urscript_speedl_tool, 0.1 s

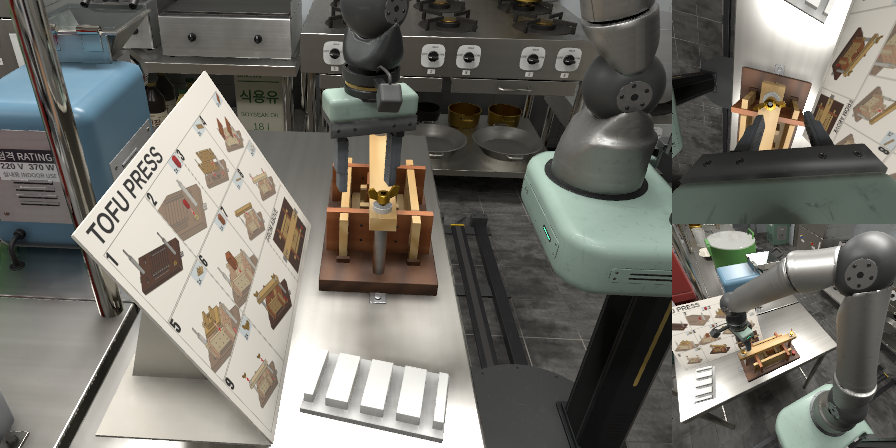R 45 356 654, 0 100 0, -97 0 -26, 56. Camera 522, 1 55 84, 100 -1 0

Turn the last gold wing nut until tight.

speedl(in_tool([0.080, -0.033, 0.006, 0.00, 0.02, -0.27]), a=5)
rq_move(124)
